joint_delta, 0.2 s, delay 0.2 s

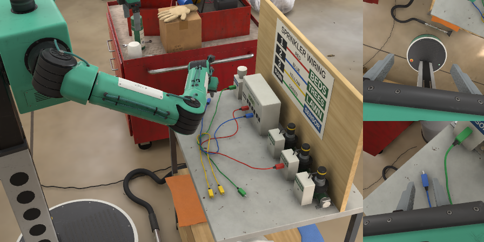R joints 63 24 -85 83 58 -51 16, 677 -8 59, 34 37 -86, 74 -67 0, 34. L joints 101 39 -80 124 -74 99 -93, 430 124 391, 0 0 -100, 0 -100 0, 110. Torso joints 766. Base. Camera -29 -1411 1167, 30 72 -62, 91 -41 -4

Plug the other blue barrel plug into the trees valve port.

R483479496454505525468500 B500500500
